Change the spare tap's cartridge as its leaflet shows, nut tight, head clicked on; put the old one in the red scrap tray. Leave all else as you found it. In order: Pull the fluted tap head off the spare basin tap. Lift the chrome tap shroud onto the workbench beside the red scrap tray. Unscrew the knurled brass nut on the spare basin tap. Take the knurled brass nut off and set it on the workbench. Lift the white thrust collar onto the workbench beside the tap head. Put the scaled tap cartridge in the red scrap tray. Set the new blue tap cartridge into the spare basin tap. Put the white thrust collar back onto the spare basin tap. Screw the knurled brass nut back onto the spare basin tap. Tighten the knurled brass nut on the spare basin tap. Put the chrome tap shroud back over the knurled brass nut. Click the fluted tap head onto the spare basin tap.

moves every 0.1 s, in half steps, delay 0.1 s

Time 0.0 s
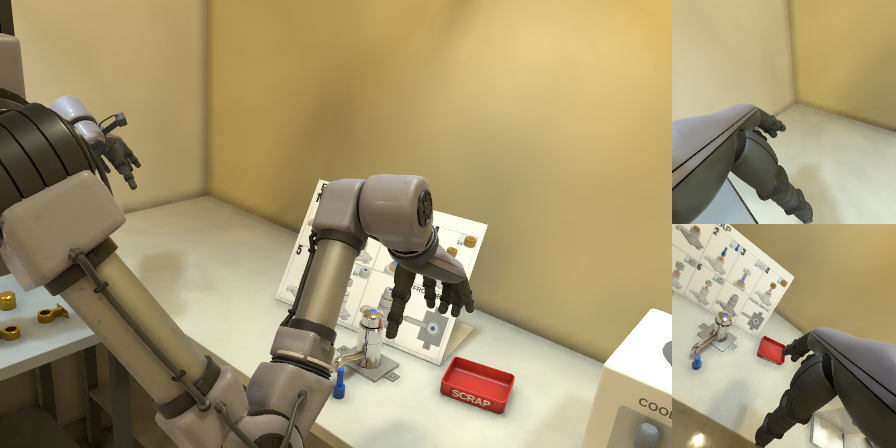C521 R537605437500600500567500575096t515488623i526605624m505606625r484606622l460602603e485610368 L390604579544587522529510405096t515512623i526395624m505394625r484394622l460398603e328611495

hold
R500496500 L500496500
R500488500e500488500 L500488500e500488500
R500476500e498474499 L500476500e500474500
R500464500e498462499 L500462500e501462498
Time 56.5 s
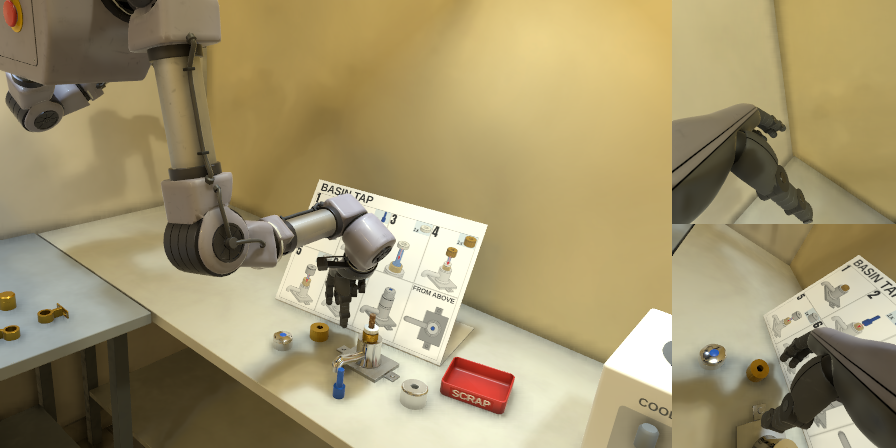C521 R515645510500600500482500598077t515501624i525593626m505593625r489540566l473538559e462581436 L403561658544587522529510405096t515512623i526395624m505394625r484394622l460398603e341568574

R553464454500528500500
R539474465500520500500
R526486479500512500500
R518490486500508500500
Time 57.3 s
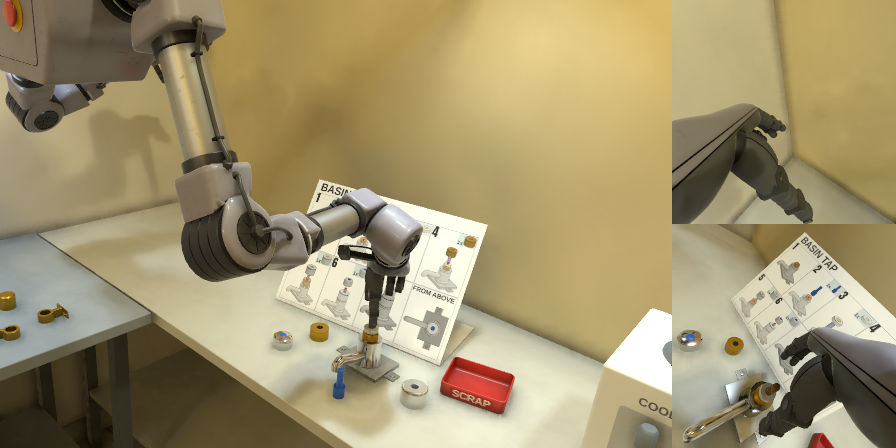C521 R528636498500600500507500600085t515497624i525596626m505596625r489540566l473538559e472573419 L403561658544587523529510405096t515512623i526395624m505394625r484394622l460398603e341568574

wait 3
Rt500499500i500502500m500494499
Rt500497500i500504500m500473492
Rt500494499i500507499m500453471
Rt501493499i501506499m500457455
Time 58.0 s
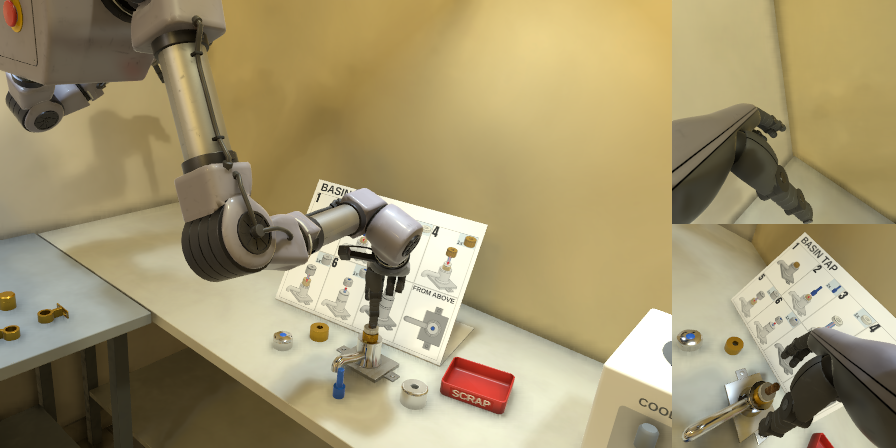C521 R529636498500600500506500600082t515495624i525599626m505586623r489540566l473538559e472573419 L403561658544587523529510405096t515512623i526395624m505394625r484394622l460398603e341568574

Rt500494499
hold
Rt500499500m500498493
Rm500500495
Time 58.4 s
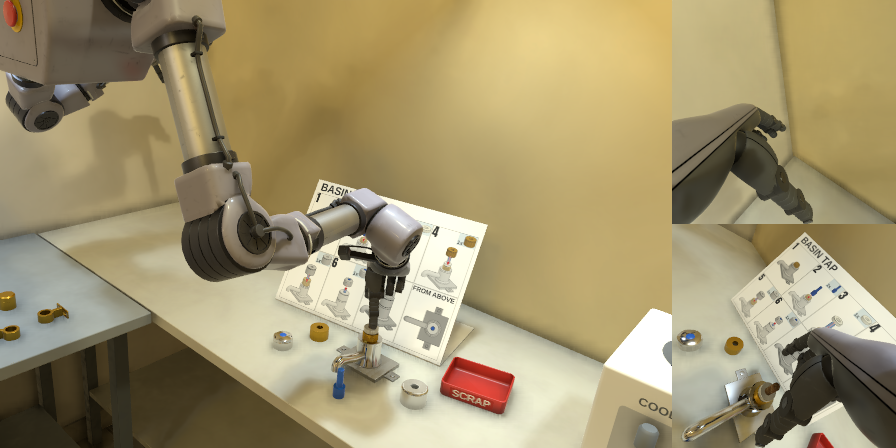C521 R529636498500600500506500600071t515488623i526605625m505544579r489540566l473538559e472573419 L403561658544587523529510405096t515512623i526395624m505394625r484394622l460398603e341568574

hold
R502502501t500503501i499493501
R502504501t500507501i499490501
R501508503t500510501i499488500
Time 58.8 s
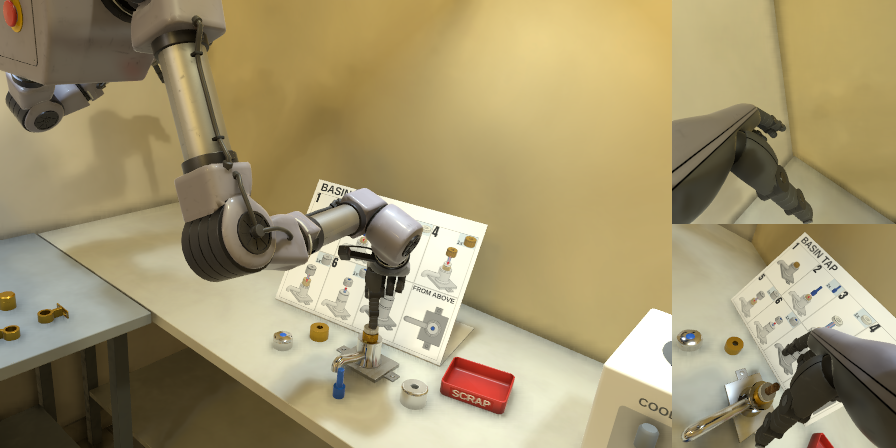C521 R529636498500600500506500600070t515488623i526603625m505544574r489540566l473538559e472573419 L403561658544587523529510405096t515512623i526395624m505394625r484394622l460398603e341568574

R501510503t500511500i499490497
R502512501t500510499i499490493
R504512502t500510494i499490489
R504512502t500510489i499490487
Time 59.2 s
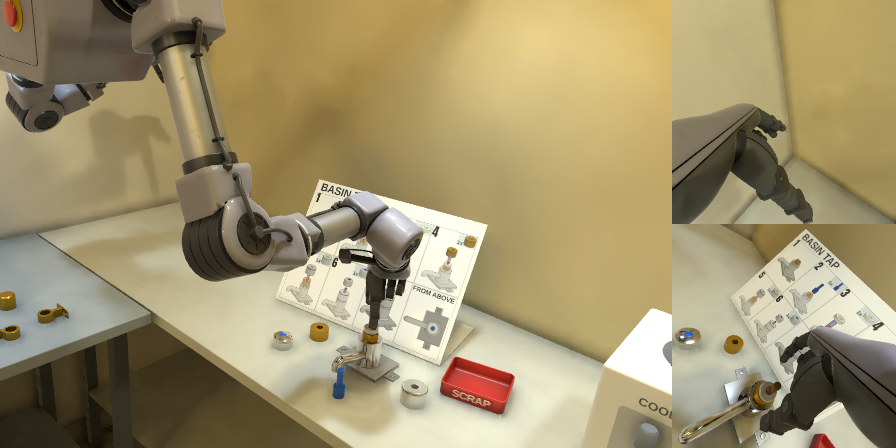C521 R529638498500600500506500600048t515501624i524587622m505544574r489540566l473538559e472574421 L403561658544587523529510405096t515512623i526395624m505394625r484394622l460398603e341568574

R501512503t500510485i499491491
R502512501t500510490i500496496
R502512501t500504495i500497499
R500512500t500504499
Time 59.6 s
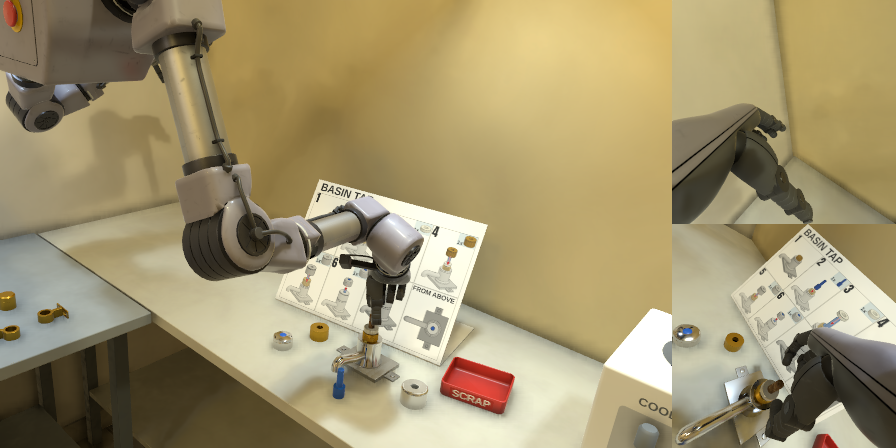C521 R529640499500600500506500600029t515515610i523575610m505544574r489540566l473538559e471574423 L403561658544587523529510405096t515512623i526395624m505394625r484394622l460398603e341568574

R500512500t500502499i500496499
R500512500i500499500
R500512500t500501500
R500514500
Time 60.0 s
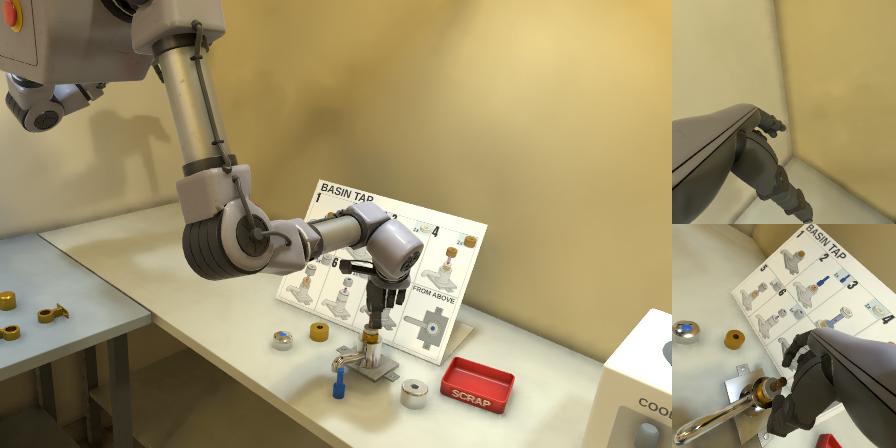C521 R530643499500600500506500600024t515519608i523572609m505544574r489540566l473538559e471575424 L403561658544587523529510405096t515512623i526395624m505394625r484394622l460398603e341568574

R500514500i500501500
R500512500
R500510500
R500512500
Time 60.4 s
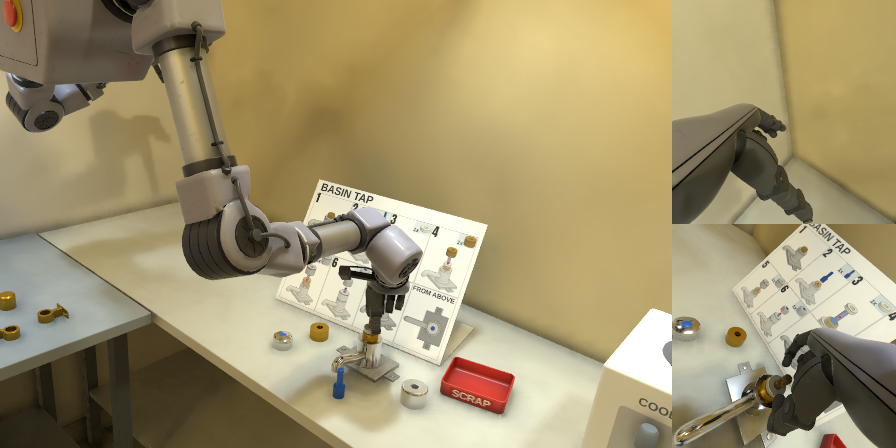C521 R530646499500600500506500600024t515519609i523573609m505544574r489540566l473538559e470576425 L403561658544587523529510405096t515512623i526395624m505394625r484394622l460398603e341568574

R500512500
R500512500t500504500i500497500
R500510500t500506500i500495500
R500508500
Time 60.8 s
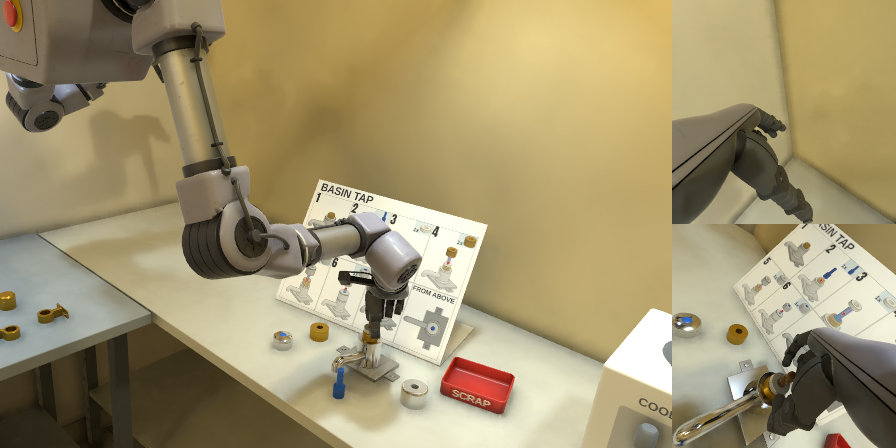C521 R530648499500600500507500600023t515520609i523573609m505544574r489540566l473538559e470576427 L403561658544587523529510405096t515512623i526395624m505394625r484394622l460398603e341568574

Ri500495500
Rt500497500i500495500
Rt500496500i500495500
Ri500495500
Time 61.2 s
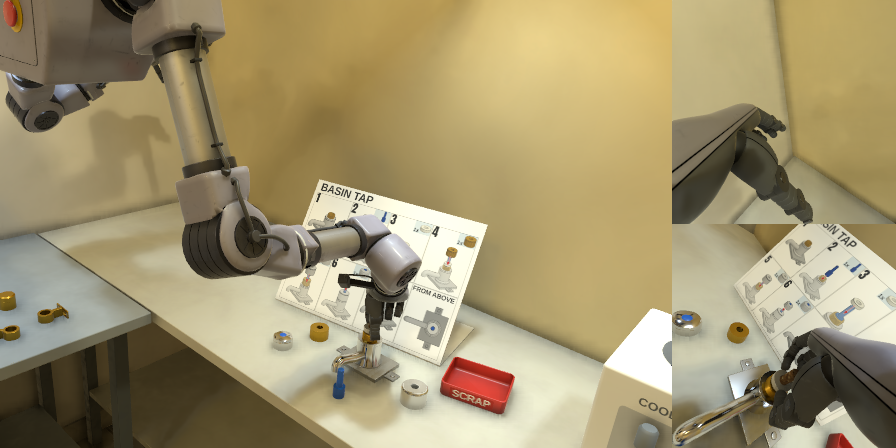C521 R530649499500600500506500600016t515524609i523566609m505544574r489540566l473538559e470577427 L403561658544587523529510405096t515512623i526395624m505394625r484394622l460398603e341568574

Ri500495500
R500500500i500495500
Rt500501500i500499500
Rt500504499i500499499m500500499
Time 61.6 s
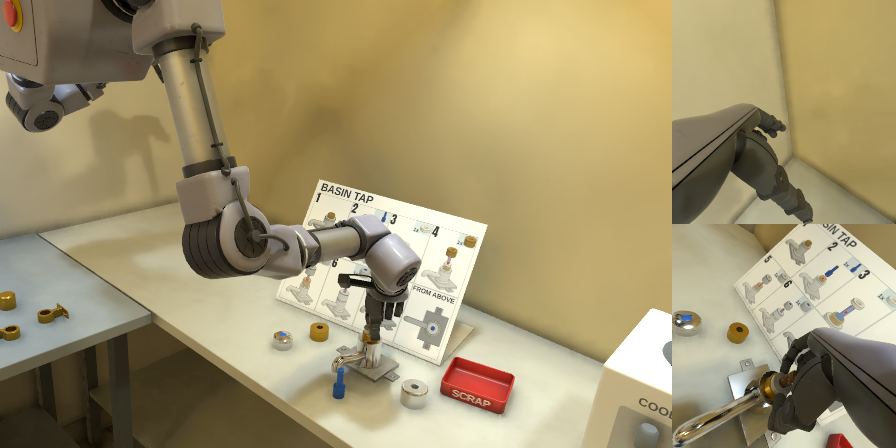C521 R530649499500600500506500600017t515520609i522560610m505544574r489540566l473538559e470577427 L403561658544587523529510405096t515512623i526395624m505394625r484394622l460398603e341568574

Rt501507498i500496497m500500497r500501498l500500498
Rt501507498i500494497r500500497
R500494500m500500497r500500497l500500497
R500482500m500500497r500500497
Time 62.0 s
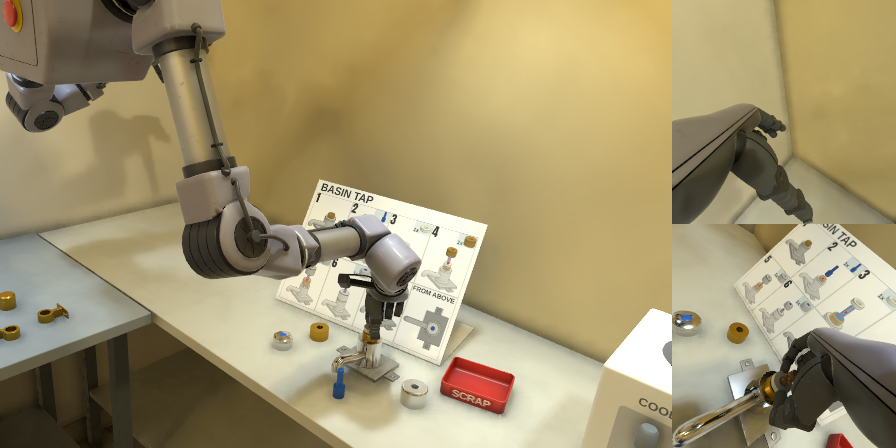C521 R530649499500600500507500600013t516525608i522562610m505544571r489540563l473538557e470577427 L403561658544587523529510405096t515512623i526395624m505394625r484394622l460398603e341568574

R500468500m500500497r500500497l500500498
R500456500t500503498m500500497r500500497l500500498
R497452501
R496450500m500500497r500501497l500501498
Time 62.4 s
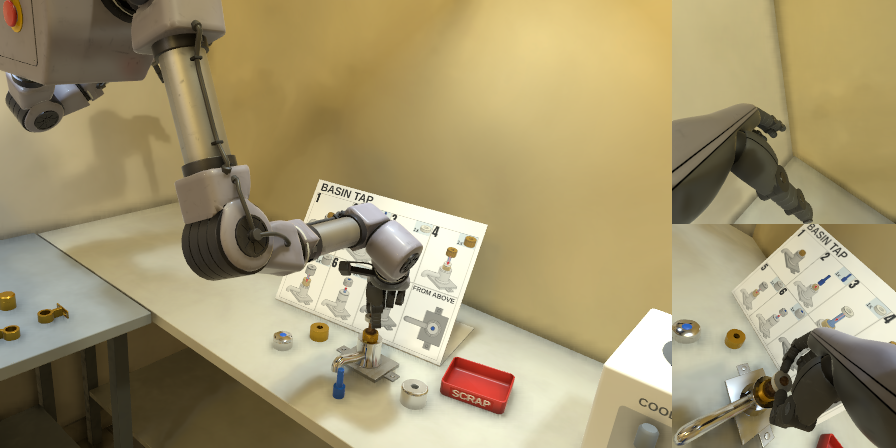C521 R530642499500600500507500600013t515525609i522562610m505544568r489540560l473538555e471575424 L403561658544587522529510405096t515512623i526395624m505394625r484394622l460398603e341568574

R480460499
R461474499m500500497r500501498l500501498
R439506498
R427542496m500501498r500501499l500501498
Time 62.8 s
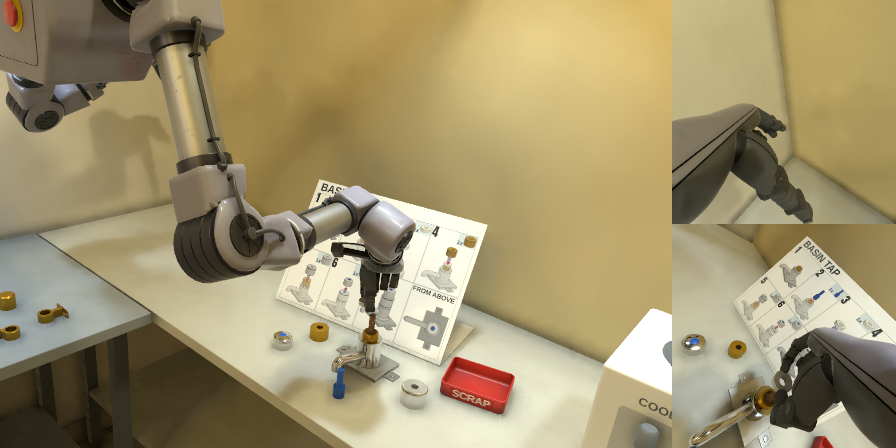C521 R522636498500600500507500600013t515525608i522562610m505544564r488541557l473539552e466574418 L403561658544587522529510405096t515512623i526395624m505394625r484394622l460398603e341568574

R424570497
R432584499
R439590498
R444588497
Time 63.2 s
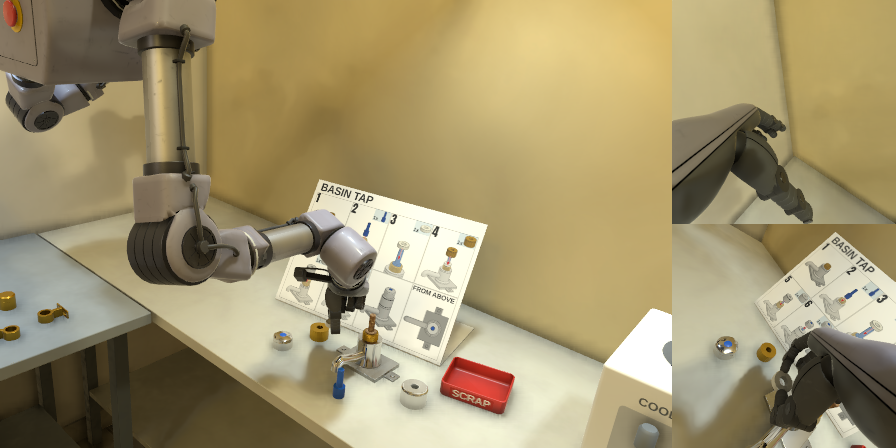C521 R508652498500600500507500600013t515525608i522562610m505545563r488542556l472540551e451578423 L403561658544587523529510405096t515512623i526395624m505394625r484394622l460398603e341568574

R457576497
R474564499
R492544498
R500528500
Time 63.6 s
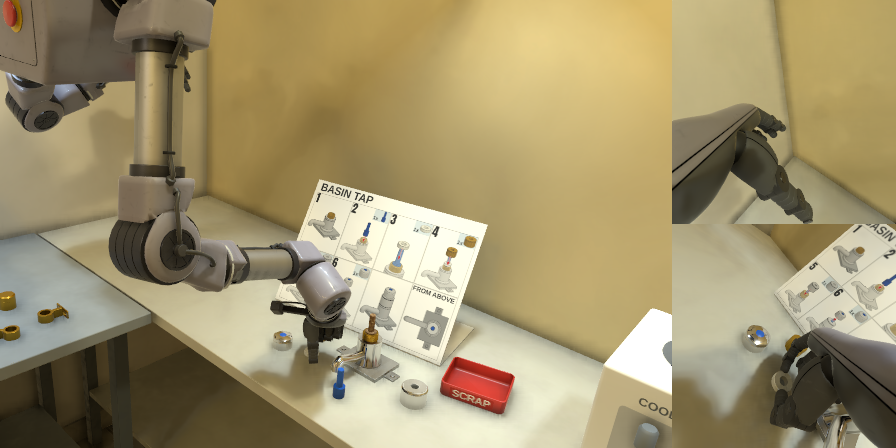C521 R502665498499600500506500600013t515525608i522562610m505545563r488542556l472540551e447580428 L403561658544587523529510405096t515512623i526395624m505394625r484394622l460398603e341568574

R500516500t501501499i500496498
R500510500t500500501i500499500
Rt500499500i500501500
hold
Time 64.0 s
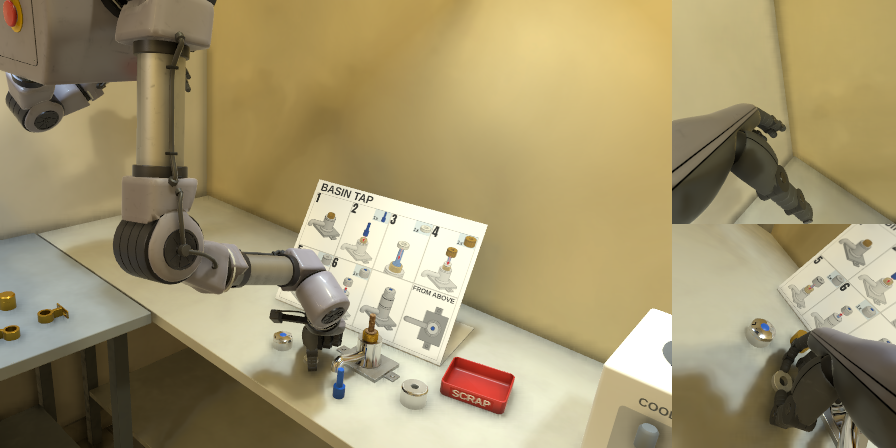C521 R502668498500600500506500600014t515525609i522563610m505545563r488542556l472540551e447581430 L403561658544587523529510405096t515512623i526395624m505394625r484394622l460398603e341568574

Rt500499500i500501500
Rt500498500i500501500
Rt500494501i501505500m500500501
Rt500491500i501512499m500499505r500499505l500499504
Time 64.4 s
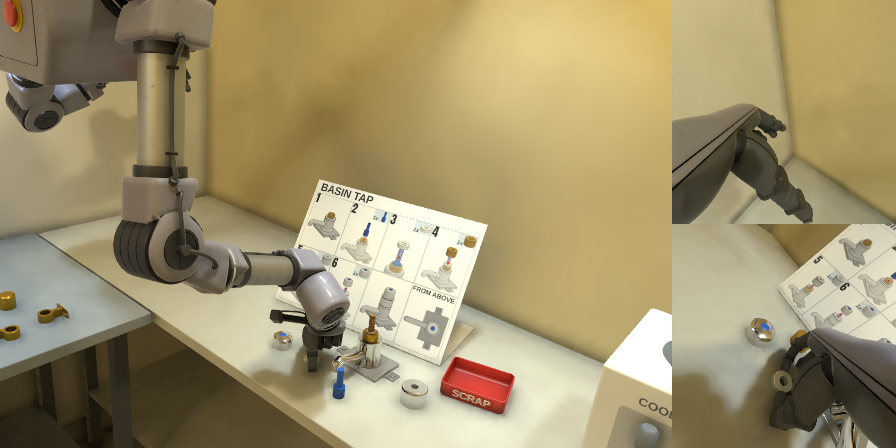C521 R502668498500600500506500600018t515522609i523566610m505545563r488542556l472540551e447581430 L403561658544587523529510405096t515512623i526395624m505394625r484394622l460398603e341568574

Rt500492500m500500506r500498506
Rt500494499i500505499m500500506r500498506l500499505
Rm500500506r500499505l500499504
R500496500t501500499i500499500m500499505l500499504
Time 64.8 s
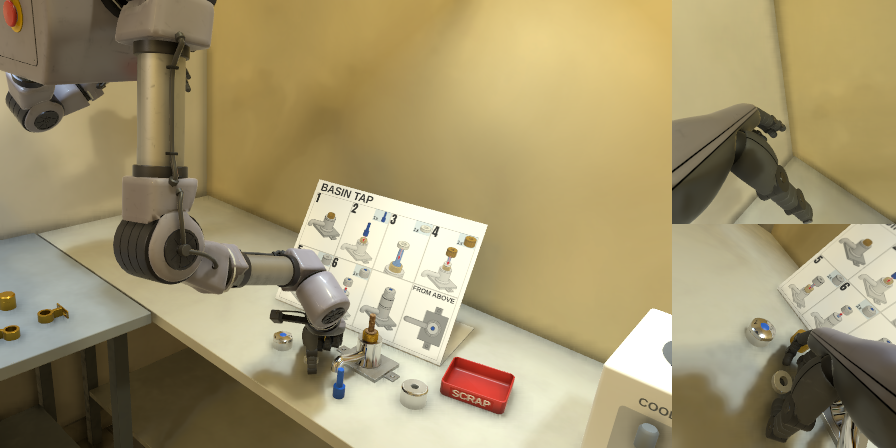C521 R502668498500600500506500600031t515514609i524575609m505544570r489540563l473538556e447581430 L403561658544587523529510405096t515512623i526395624m505394625r484394622l460398603e341568574

R500484500t501502500
R503470499t500505500i500497501r500500501
R509456500501500498500t500508500i500496500
R523446502499500493500t500510500i500495500
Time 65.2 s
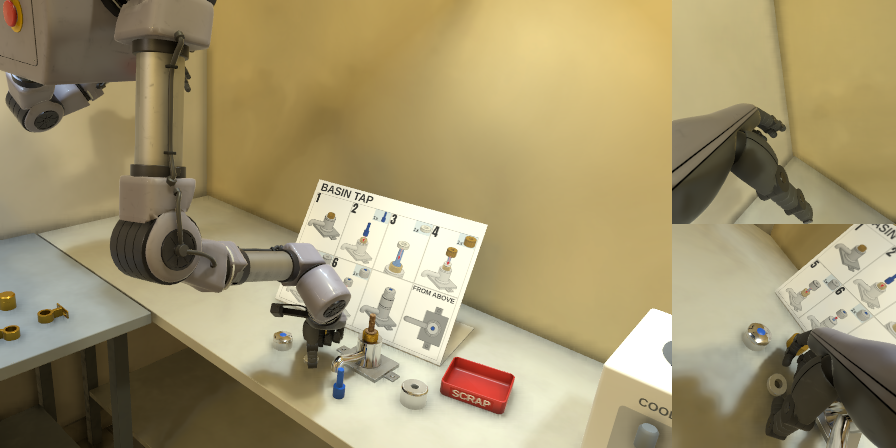C521 R502664497500600500507500600026t516517609i523573610m505543574r489540565l473538559e447580428 L403561658544587522529510405096t515512623i526395624m505394625r484394622l460398603e341568574

R543440503499500484500t500505500i500495500
R558440503499500479500i500495500
R569436504498500477500
R571436505499500475500t500501500
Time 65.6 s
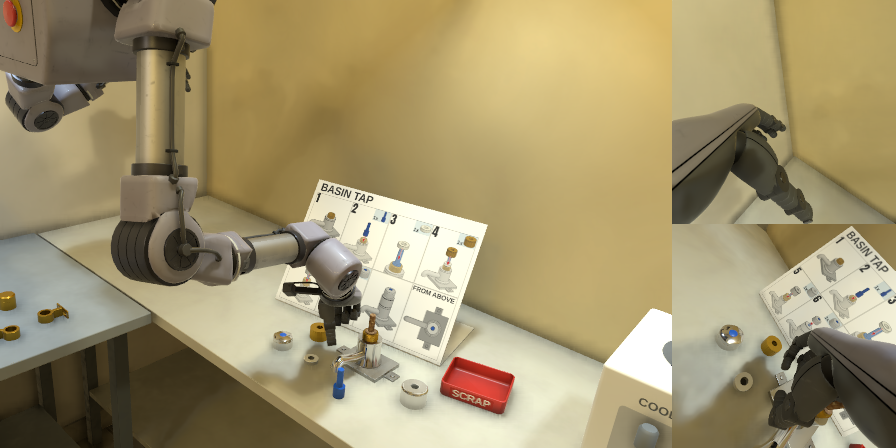C521 R512651498511599499506500600016t516524609i523567609m505543574r489540566l473538559e449579424 L403561658544587522529510405096t515512623i526395624m505394625r484394622l460398603e341568574

R569438504500500476500t500502500
R559450502499500479500t500499500
R547466503498500481500t500502499i500497499m500500499r500500499
R531492504500500487500t500501500i500500501m500500501r500500501
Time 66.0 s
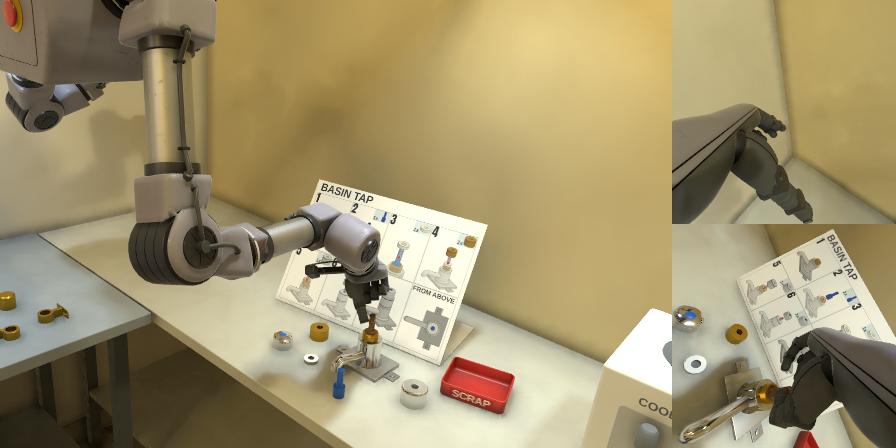C521 R526640498527596498506500600015t516525609i523566609m505543574r489540566l473538559e455578422 L403561658544587522529510405096t515512623i526395624m505394625r484394622l460398603e341568574

R517520501t500502500i500499500m500500501r500500501
R509534500t500505499i500496499m500500498r500501499l500500499
R504530500t500502500i500497500m500500499r500501500l500500501
R500520500t500504500i500496500m500500501
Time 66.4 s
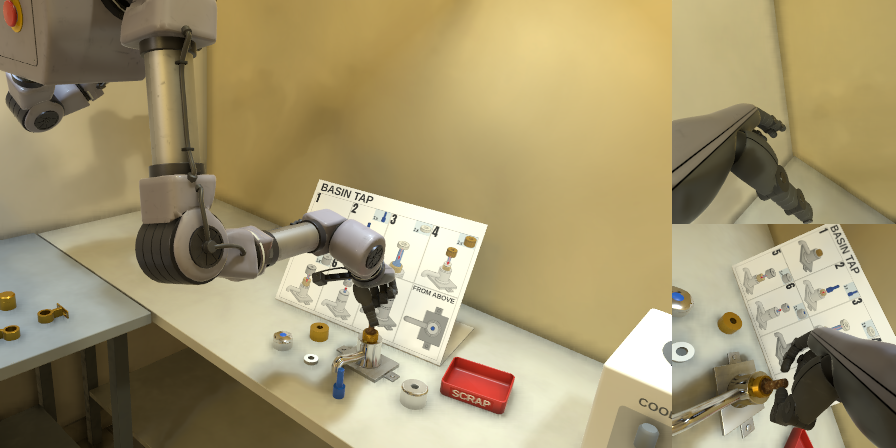C521 R530643499531595498506500600009t516528608i522563609m505543573r489540565l473538559e456578424 L403561658544587523529510405096t515512623i526395624m505394625r484394622l460398603e341568574

R498510499i500496501m500500501r500500501l500500501
Rt500503500i500495500
Rt500503500i500495500
Rt500504500i500495500
